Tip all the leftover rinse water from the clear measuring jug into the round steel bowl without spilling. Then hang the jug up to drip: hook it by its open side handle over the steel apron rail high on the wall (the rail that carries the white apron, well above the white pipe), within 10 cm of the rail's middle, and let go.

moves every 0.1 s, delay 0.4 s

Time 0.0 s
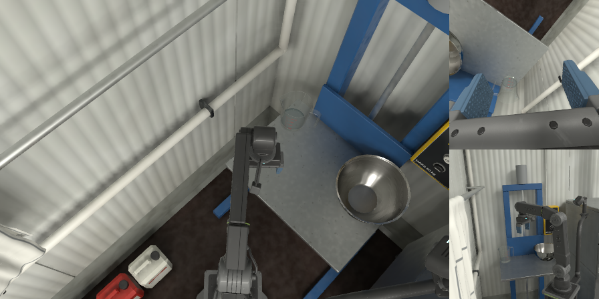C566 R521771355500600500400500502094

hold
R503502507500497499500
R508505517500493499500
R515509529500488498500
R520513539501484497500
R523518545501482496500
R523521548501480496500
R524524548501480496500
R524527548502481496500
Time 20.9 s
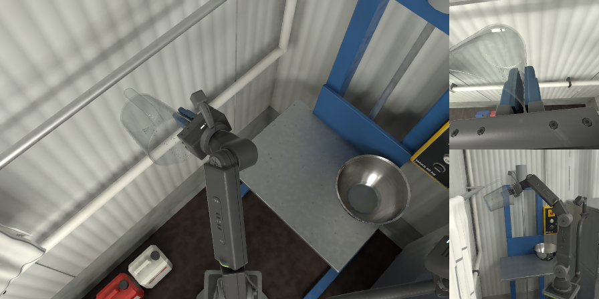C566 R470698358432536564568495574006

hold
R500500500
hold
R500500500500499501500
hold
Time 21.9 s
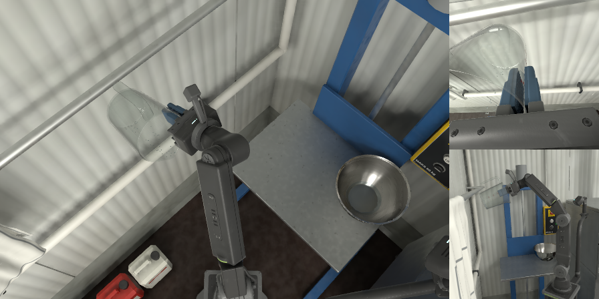C566 R466697359430533563567500575006

hold
R495503505
R490507510500501500500
R485509515499501499500
R483507516498500498500
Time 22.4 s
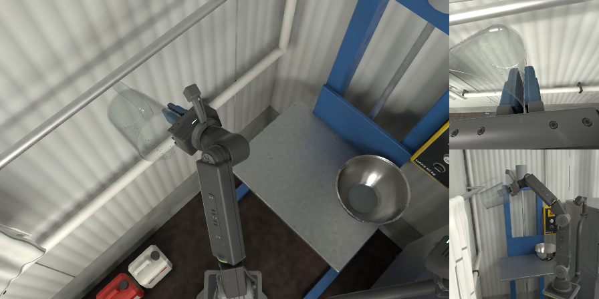C566 R466697359430533563567500575006

R481506518496500496500
R480507520494500494500
R480509521493500494500
R480512521493500494500
R481514518496500496500
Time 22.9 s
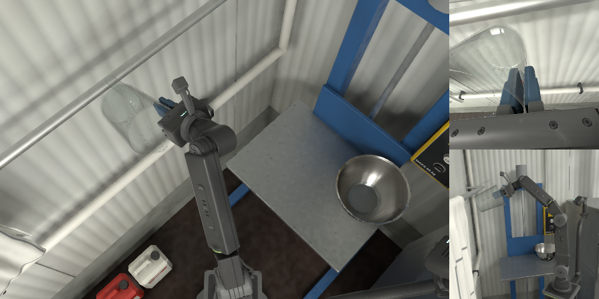C566 R460700365431537563567500574006

R483514516498500498500
R487511513
R490508510
R495504505
hold
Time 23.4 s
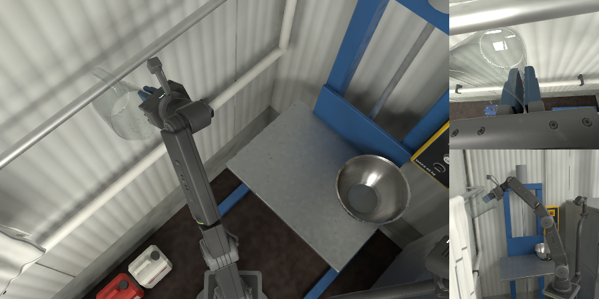C566 R449706376436550558567501574006

hold
hold
hold
hold
R500500500
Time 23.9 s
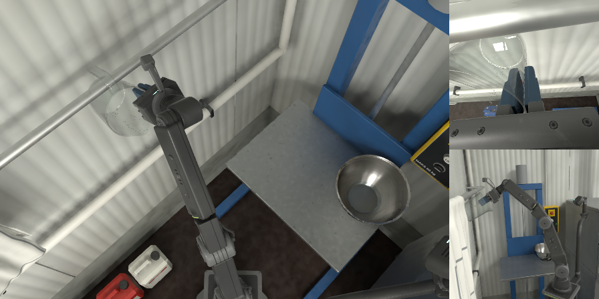C566 R446709380436550558567501574006

R500500500500500500523
hold
hold
hold
hold
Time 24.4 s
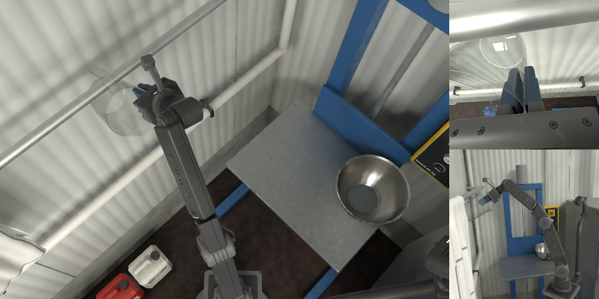C566 R446709380436550558567501574006

hold
hold
hold
R504496496
R509492491
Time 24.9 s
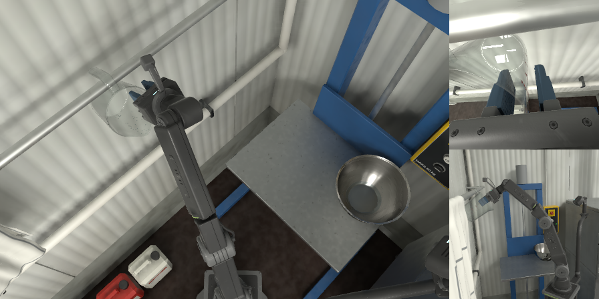C566 R446709380436550558567501574029

R515487485501500501500
R519484481503500502500
R525485475505500505500
R530488470507500507500
R532492468508500507500
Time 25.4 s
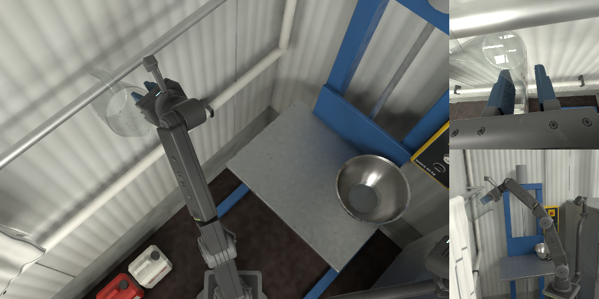C566 R449707377436550558567501574029

R530496469507500506500
R526498474
R521497479501500501500
R514497486
R509498490
